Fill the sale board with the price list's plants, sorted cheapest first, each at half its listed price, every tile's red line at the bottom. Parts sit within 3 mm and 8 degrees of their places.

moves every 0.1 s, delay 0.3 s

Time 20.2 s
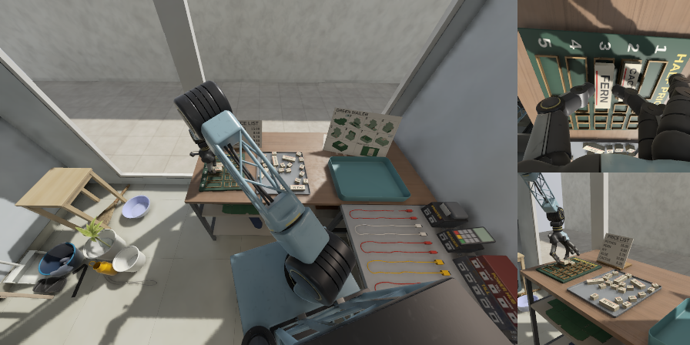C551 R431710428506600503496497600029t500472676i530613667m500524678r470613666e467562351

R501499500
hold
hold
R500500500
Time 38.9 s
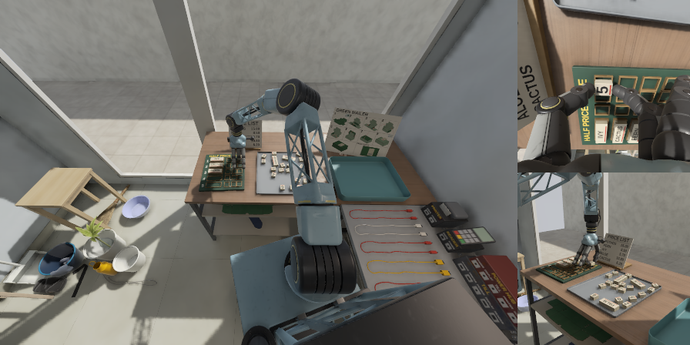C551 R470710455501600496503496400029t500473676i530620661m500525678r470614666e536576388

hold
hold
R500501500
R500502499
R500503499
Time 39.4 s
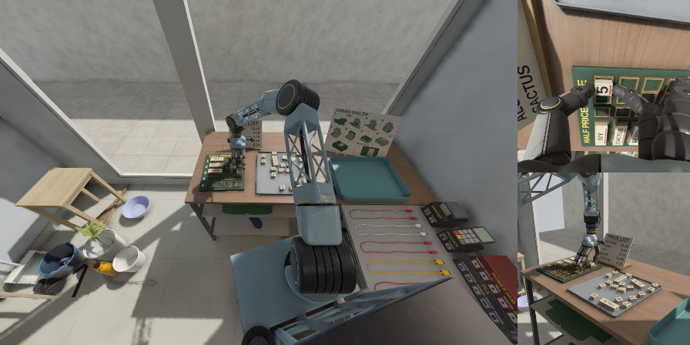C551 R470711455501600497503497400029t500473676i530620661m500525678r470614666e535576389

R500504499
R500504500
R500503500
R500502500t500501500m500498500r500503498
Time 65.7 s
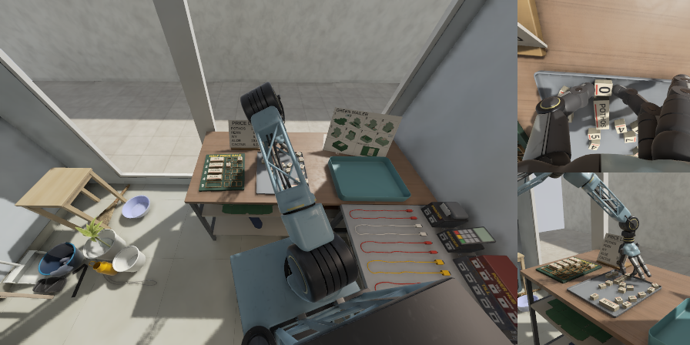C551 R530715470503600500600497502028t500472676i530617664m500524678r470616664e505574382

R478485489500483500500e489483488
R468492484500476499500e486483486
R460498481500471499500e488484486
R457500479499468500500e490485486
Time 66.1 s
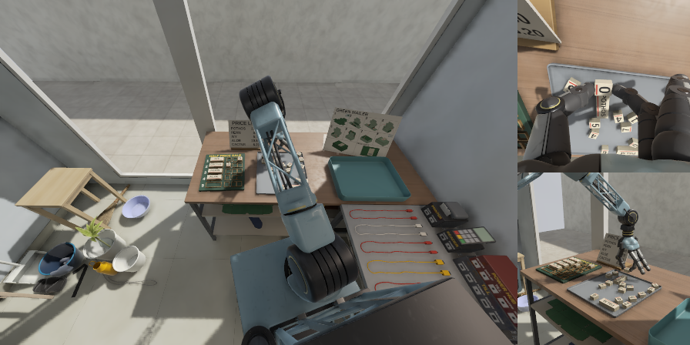C551 R526707469503600501599497513028t500472676i530615665m500524678r470615665e502567378

R457500479499467500500
R456500480500468500500
R456500479499468500500
R456499479499468501500
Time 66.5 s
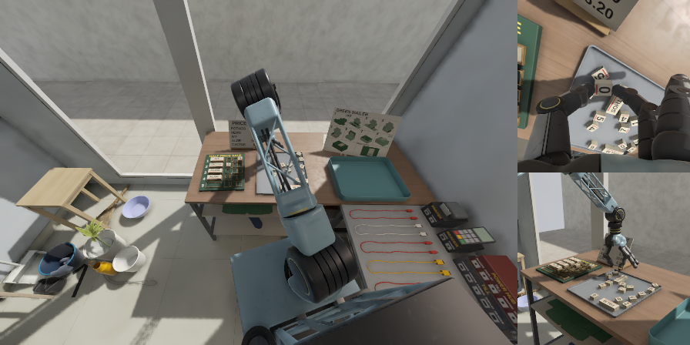C551 R509705460503600502584496555028t500472676i530615665m500524678r470615665e498560371

R457500479500468501500
R458500480500468500500
R459500480500469500500
R465504483499474501500
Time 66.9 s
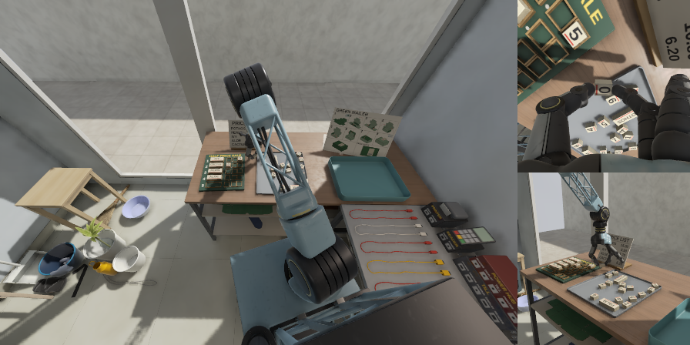C551 R490705451502600503547497588028t500472676i530615665m500524678r470615665e495555366

R474507487499480501500
R485510493500489500500
R493510497500496500500
R498509499
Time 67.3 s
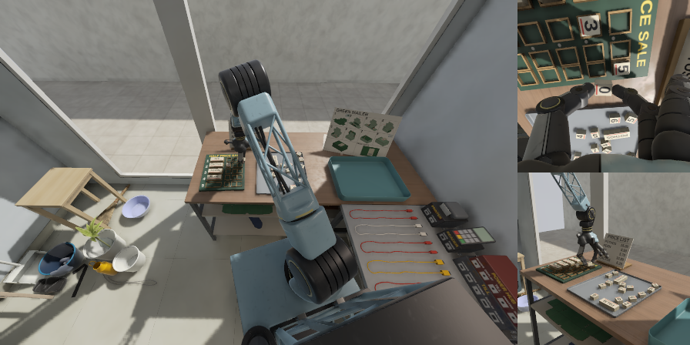C551 R473707443500600503505497600028t500472676i530615665m500524678r470615665e493554364

R501507500500500501500
hold
hold
hold
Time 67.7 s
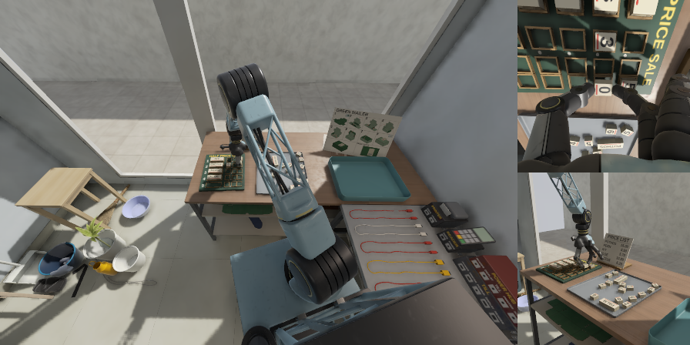C551 R470711442500600503498497600028t500472676i530615665m500524678r470615665e492556365

hold
R500501500
R500502500
R500503500500499499500
R500504500
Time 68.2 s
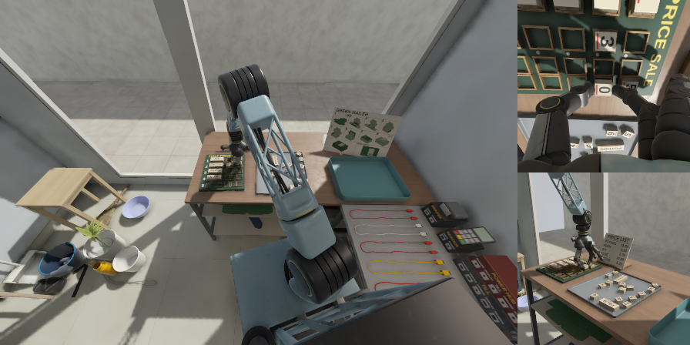C551 R470711442499600503498497600028t500472676i530615665m500524678r470615665e492556366

R500504500500500500500
hold
R501501500t500501500i500502498m500498500
Rt500499500i500501500m500499500
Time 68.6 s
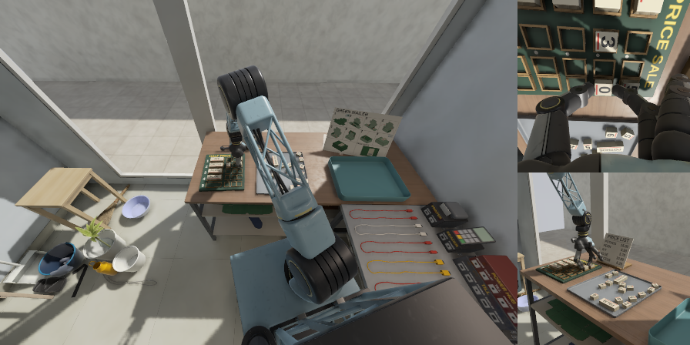C551 R470713442500600503497497600028t500472676i530615665m500524678r470615665e491557366

Rm500501500
R500500500t500499500
Rt500499500i500500501m500502500
Rt500498500i500501500
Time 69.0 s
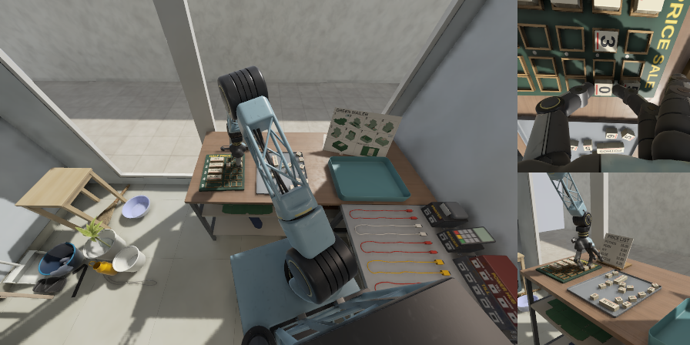C551 R470713442500600503497497600030t500471676i530614666m500525679r470615665e491557366

Rm500503500
hold
Rt500500499m500503500
Rm500503500
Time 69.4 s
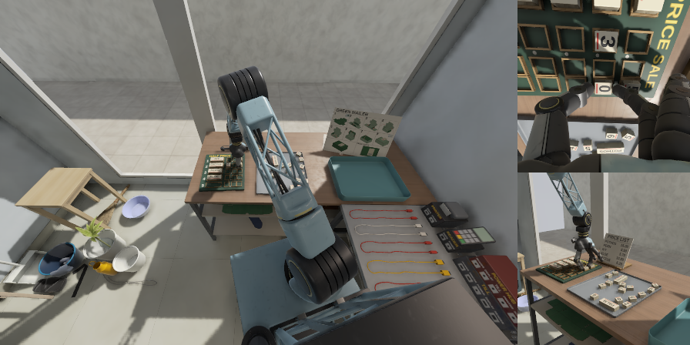C551 R470713442500600503497497600033t500470676i530612667m500526678r470615665e491557366

Rm500503500
hold
Rt500500501
Rm500503501
hold
hold
Rm500503501
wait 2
R500497500m500504501
R500492501
R502488501m500503501
R506485501500501500500t500501500i500512490m500498500r500510492
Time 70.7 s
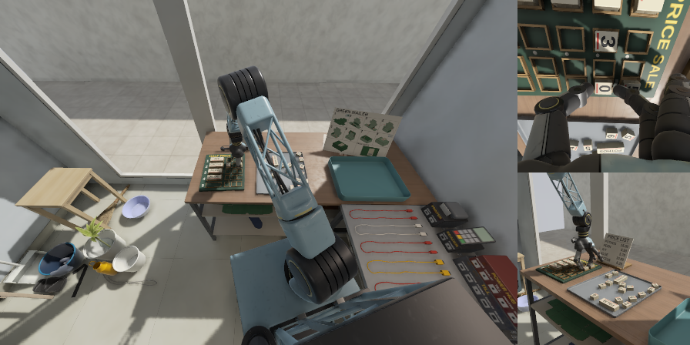C551 R470713442500600503497497600035t500470676i530613667m500528678r470615665e491557366

R517487504500503500500t500503499i500510491m500495499r500507494
R529490507500505500500t500501499i500508493m500497499r500508494
R543495511500508500500i500505496
R552498514500510500500t500499500i500503497
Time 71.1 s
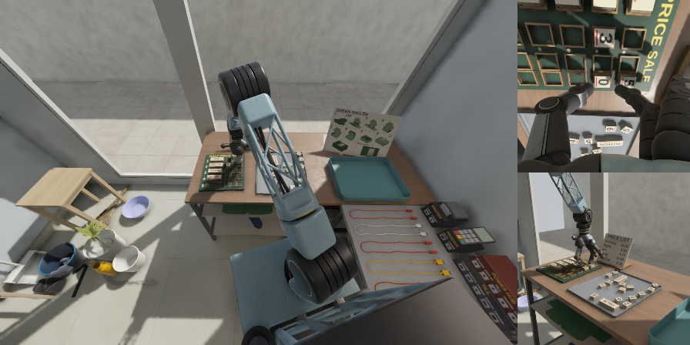C551 R474707443500600504499496600035t500470676i530620661m500528679r470621660e494553365

R556500515500510500500i500505496
R557500515500510500500
R558500514500511500500
R558500515500511500500
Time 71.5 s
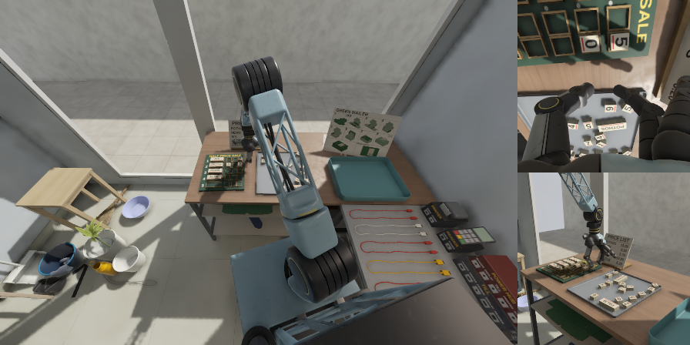C551 R495706449501600504513496599033t500471675i530623659m500527678r470625657e504552368

R558500515500510500500
R557500515500510500500
R557500515500511500500
R557500515500511500500
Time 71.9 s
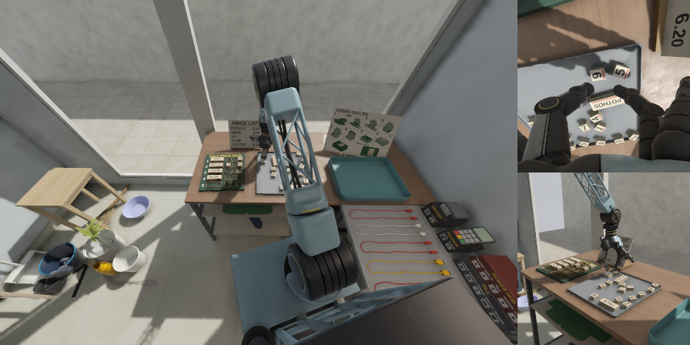C551 R520706455501600503529497596033t500471676i530624657m500527678r470625657e517553373

R557500515500510500500e523510510
R557500515500510500500e523511510
R556500514500510499500
R555500514501510499500
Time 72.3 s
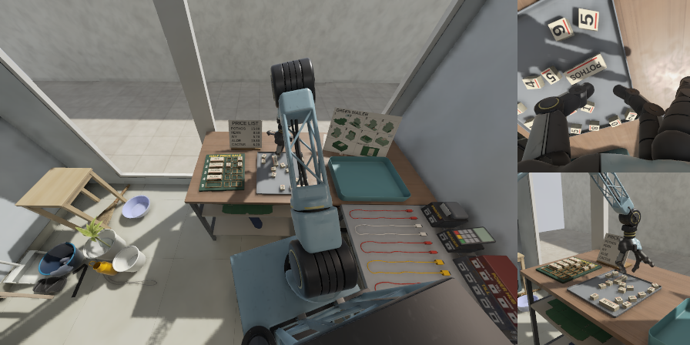C551 R545706462501600503544497590033t500471676i530625657m500527678r470625657e528557378

R547502512501509500500
R536505509500507500500
R520508505
R508509502501501499500
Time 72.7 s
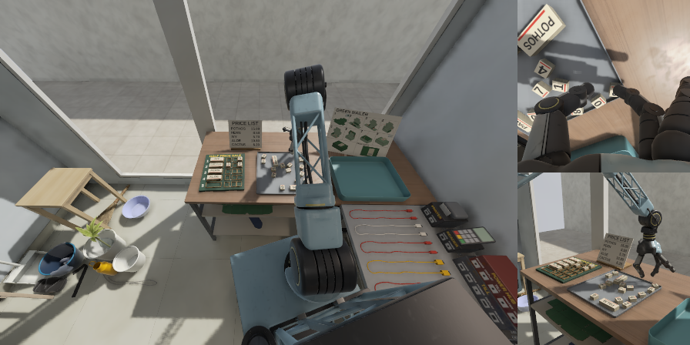C551 R569706468501600503557497582033t500471676i530625657m500527678r470625657e539563382

R501507501
R500504500
R500502500500500500500
hold
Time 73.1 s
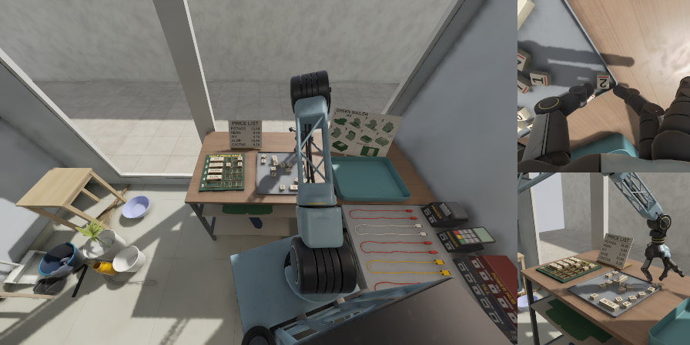C551 R575710469502600503559496580033t500471676i530625657m500527678r470625657e542566384

hold
R499504499
R499508499
R499510500
R500510500t500501500m500499500
